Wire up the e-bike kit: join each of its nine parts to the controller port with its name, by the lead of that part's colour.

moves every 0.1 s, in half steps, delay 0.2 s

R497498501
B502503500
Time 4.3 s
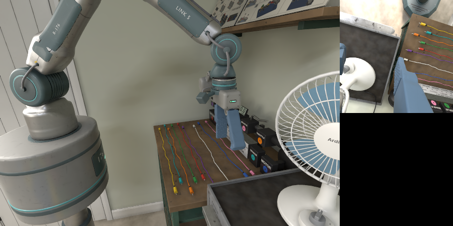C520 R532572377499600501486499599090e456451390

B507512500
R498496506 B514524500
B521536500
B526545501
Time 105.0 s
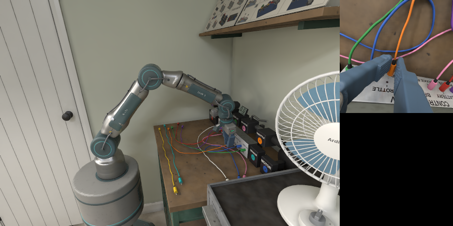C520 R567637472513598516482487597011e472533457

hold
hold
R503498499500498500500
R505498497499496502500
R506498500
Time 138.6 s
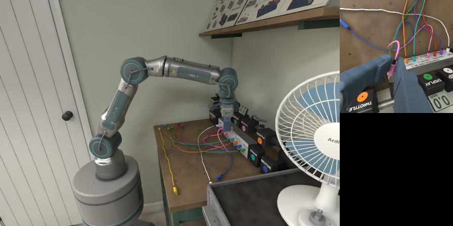C520 R558601449509596527524472593011e460524447

R554526528499474502500
R551530517
R532526506
R510512503
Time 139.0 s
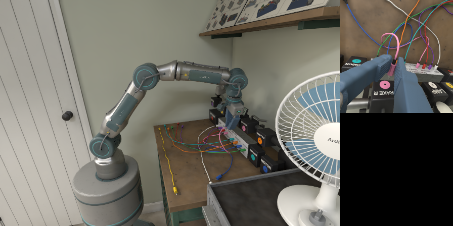C520 R562603458498596526486474596011e472532449

hold
R497498501
hold
hold
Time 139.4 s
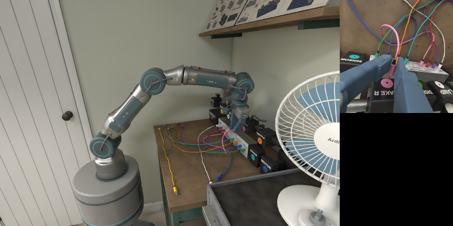C520 R569608459497596527484473595011e476536449

hold
R502498501500498500500
R506498502500496500500
R506498502
R506496502498498499500
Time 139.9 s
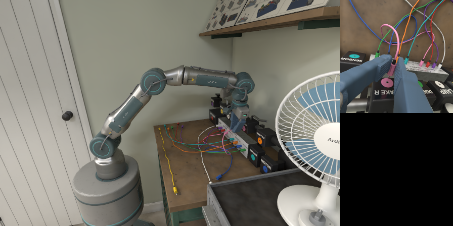C520 R569608459496596527484473595011e477536449

R508496502
R509498505500500500495
R508498502
R506496502
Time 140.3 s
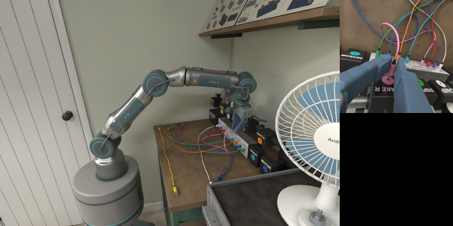C520 R571608459496597526482474595011e479538449

R508496502
R511498504
R513498504
R511498504
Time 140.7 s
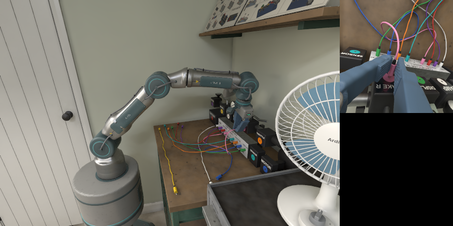C520 R573608460496596526483473595010e481541449

R513498504
R515498505
R511498504
hold
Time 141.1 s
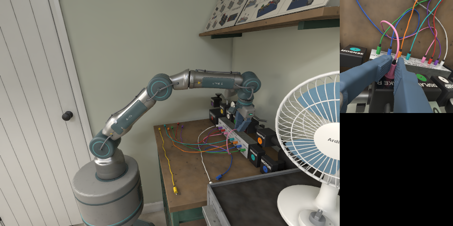C520 R575608460495596526483473595010e483543449

hold
R503498503
R499498502500500500510
R497498501500500500506
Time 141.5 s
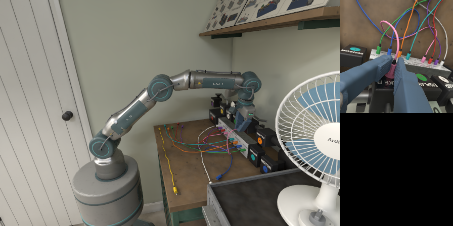C520 R575608460495596526483473595010e484544449

hold
hold
hold
hold
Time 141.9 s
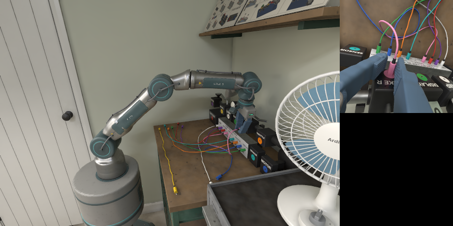C520 R575608460495596526483473595016e484544449

hold
R497496503
R497494503
R498482499
R498466493500502500500
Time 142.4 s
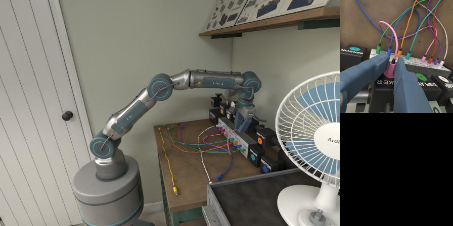C520 R575608460495596526483473595016e483543449

R490448484500514500500
R483440480500528500500
R471450480503546499500
R466472483503558499503
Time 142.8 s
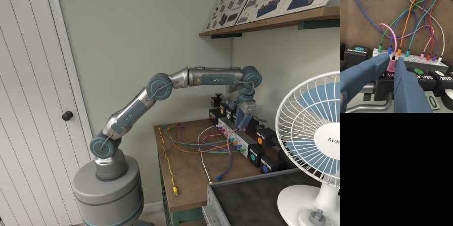C520 R575600458497596526489473596016e482542449

R464488480503564499500
R467496479503566499500
R468502477501566496500
R466504476501564496500
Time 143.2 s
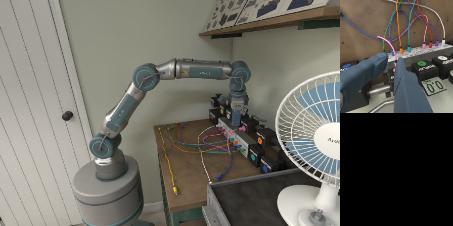C520 R568595454508596527530472591019e470531447

R466508474501564496500
R468512471501564498500
R468514471501564498500
R468514471501566496500
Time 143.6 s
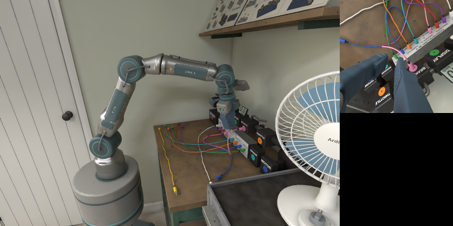C520 R562597449520595522564470571019e456522447

R468514471499566496500
R468514471499564497500
R467514472499564497500
R466514470497566497500
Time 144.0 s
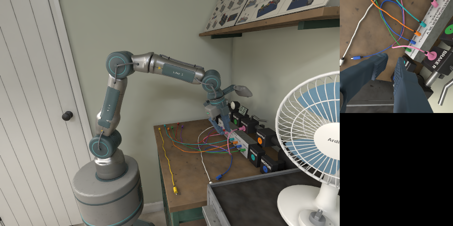C520 R555601442531595509591468528019e445516449

R464514469497566497500
R464514469499566497500
R466514470499566497500
R466518470497566497500
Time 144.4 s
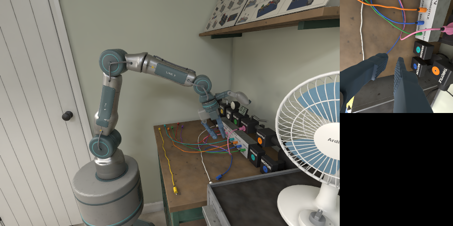C520 R549604436533594494594467489019e438514451

R467528466497566497500
R471544461496564499500
R483572455496552499500
R498594453498538499500
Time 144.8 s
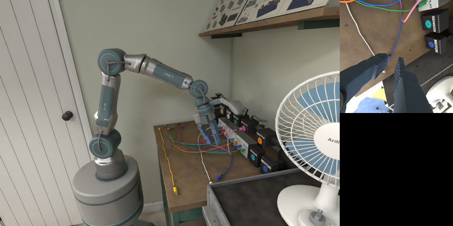C520 R541610428527593477574464443019e436513452

R507596458500522500500
R512580470
R508554482
R504534489498500499500
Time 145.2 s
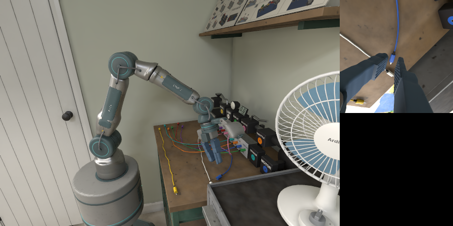C520 R541629419520593470559464428019e447517449

R502514494
hold
hold
hold
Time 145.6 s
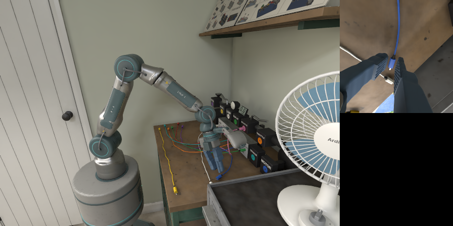C520 R543636417520593469558463428019e453520448

R501512498
R504526493
R506532489
R505526491500500500495
R502520494
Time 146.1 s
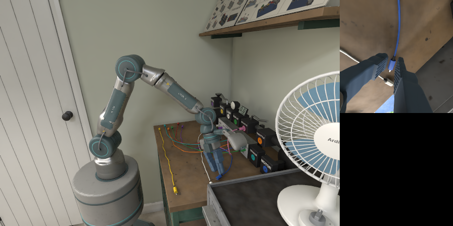C520 R543638416521593469559463428019e455521447

R501514496
hold
R499506497
R499506497500502500495
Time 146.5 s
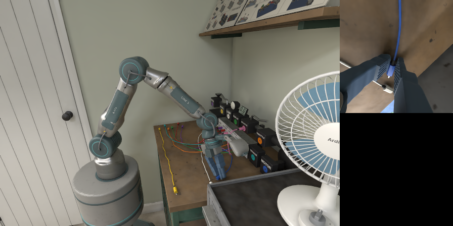C520 R544643415520593469559463428014e458523446

hold
R499504497498500499500
hold
hold
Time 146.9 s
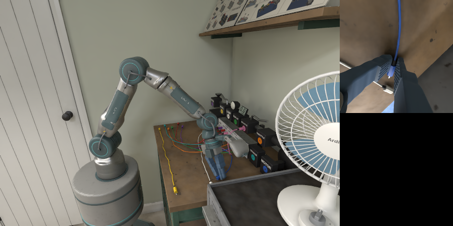C520 R544643415520593470558464427011e458523446

hold
R498486499
R500464500499498502500
R502426501500486500500
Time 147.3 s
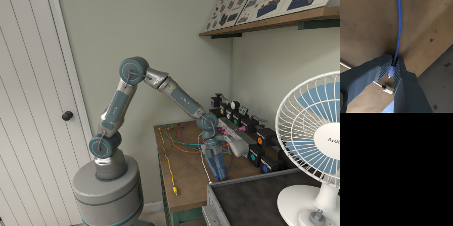C520 R544643415520593469558463427011e458523446

R506398502502472501500
R508376502503456503500
R514374502504446506500
R518386504504438506500
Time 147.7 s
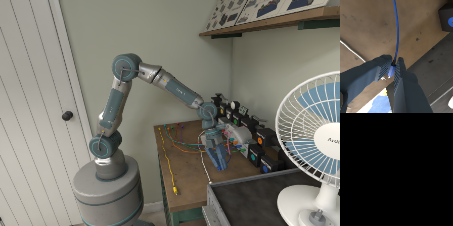C520 R545630414523593472566464434011e451519446

R518406502503434505500
R518434502503432505500
R516458501502430507500
R517482499500430506500
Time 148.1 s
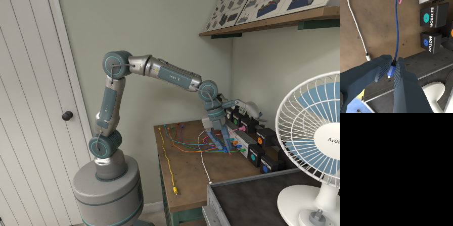C520 R550605415529595488591469472011e443516445

R517494499500430506500
R515500499500432506500
R515500499500432506500
R513500498498432506500
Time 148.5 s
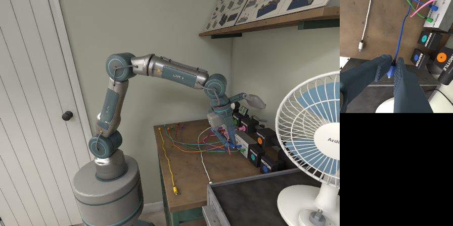C520 R554602415526596503594474520011e447518442

R515502501496432505500
R515502499496432505500
R513502498496432505500
R514502496497432503500
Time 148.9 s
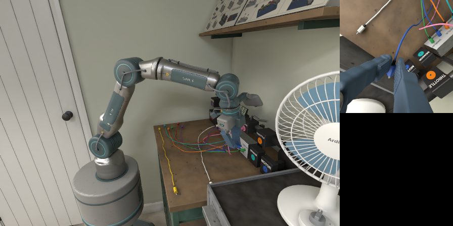C520 R557603414518598513574478563011e456523437

R514500496495432503500
R514500496495432503500
R516506497493432502500
R524526497493432502500
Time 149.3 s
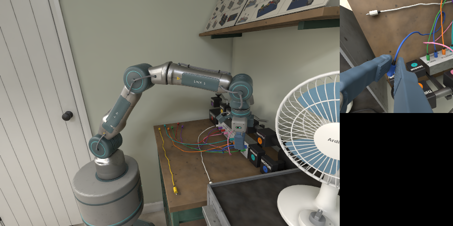C520 R561603413508598516535482592011e465529434

R532550500493436502500
R541584505496456501500
R544604508498478499500
R539602509
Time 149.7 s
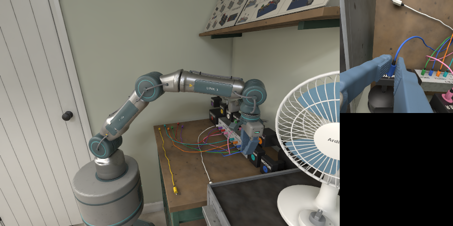C520 R567611412500599514489486598011e475538432

R533586509
R523558507
R517536506
R508516502
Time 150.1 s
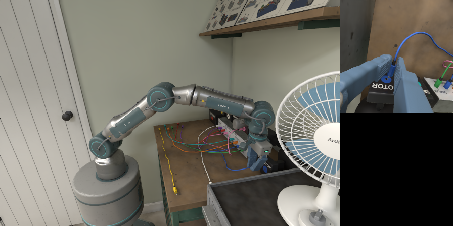C520 R575632414499599514484486598011e485549431

hold
hold
hold
R502496501500498500500
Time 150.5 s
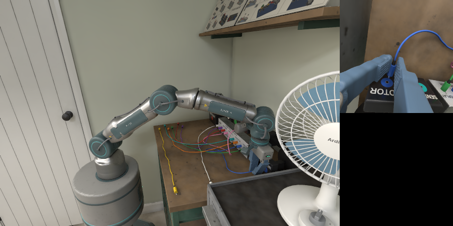C520 R577635414499599514484486598011e488553431

R506494500499496502500
R508496501499496502500
R507496504
R505496504
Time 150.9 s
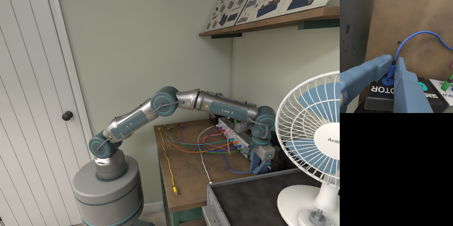C520 R578635414498599514482486597011e489554431

R507496504500500500495
R508498502
R508498502
R510496503
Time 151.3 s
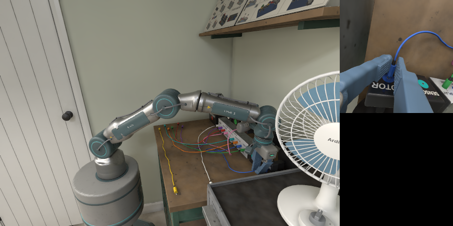C520 R580635414498599514482486597011e490557431

R513496504
R517496506
R519496506
hold
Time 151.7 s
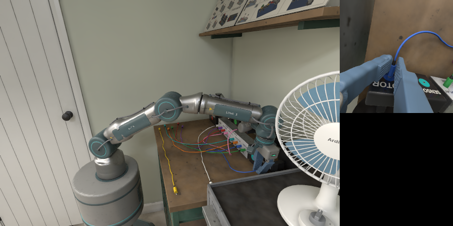C520 R581635414497599514482486597010e492560430

hold
hold
R505496504501500498500
R499496502500500500510
R499496502500500500506
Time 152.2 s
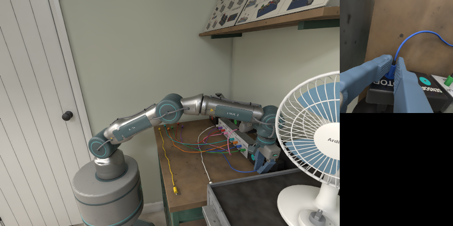C520 R582635414497599514482486597010e494562430

hold
hold
hold
hold
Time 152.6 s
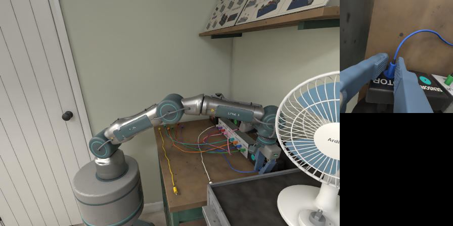C520 R583635415496599514482485597019e494562430

R495492503
R496478501
R496458501498498499500
R485430506500492500500
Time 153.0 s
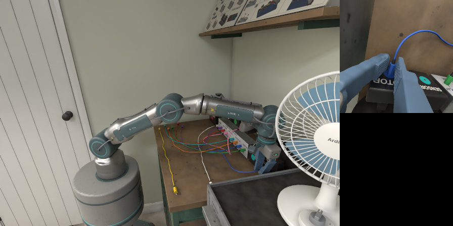C520 R583634414496599514482485597016e493562430

R472408516502484501500
R450394532504474501500
R433398550506464502503
R424414572508460502500
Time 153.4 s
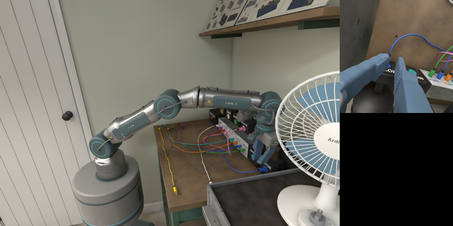C520 R579619416495599514474485595016e491557431

R422438590508460502500
R422464605505462504500
R422482611505466504500
R425496614505468504500
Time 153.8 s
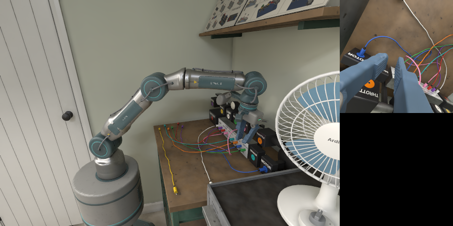C520 R566604429491598517452481585019e479540438

R427504615505468504500
R428506618504470506500
R428506618504470506500
R428506618504470506500
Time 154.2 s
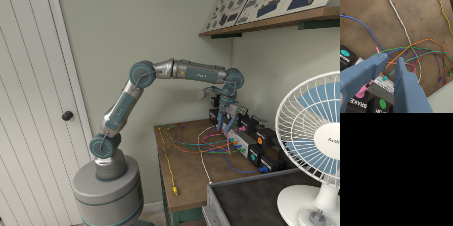C520 R551603452485597517433477571019e466528449

R428506618505470504500
R429506616505470504500
R427506615504470506500
R429506616504470506500
